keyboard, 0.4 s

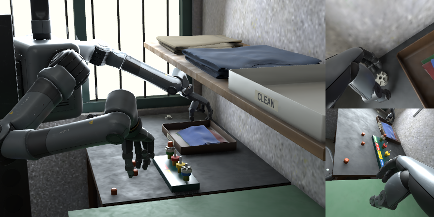R -78 498 1261, 1 100 -2, 40 2 92, 46, tips 16 16 124, 26 78 124, 6 78 124, -13 40 66. L 158 612 2115, -1 100 0, -94 -1 -34, 56, tips 17 -11 123, 27 -83 124, 6 -83 124, -13 -40 67. Base. Camera 633, 0 26 97, 100 1 0

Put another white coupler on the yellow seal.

R> x1 L> f2
